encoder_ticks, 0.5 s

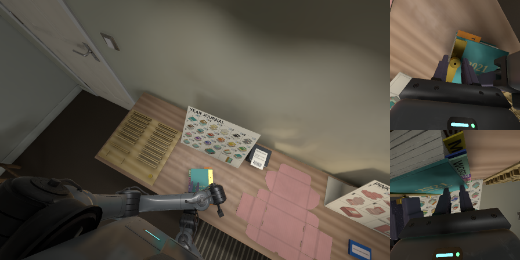R joints -21 8 -64 78 46 -5 11, 225 35 79, 78 25 -58, -30 95 0, 24. L joints -3 1 -59 84 15 -81 78, 233 -67 86, 0 0 -100, -56 83 0, 33. Torso joints 755. Base. Head 29 68. Camera 210 27 983, 33 18 -93, 48 -88 0
1813,2141,1316,2936,2573,1991,2169,24,2016,2056,1373,3000,2221,1121,2937,33,755,0,0,2048,2373,2824

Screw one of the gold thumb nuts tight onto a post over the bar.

1813,2141,1317,2935,2571,1989,2171,24,2016,2057,1373,3000,2219,1121,2935,23,755,0,0,2048,2373,2824
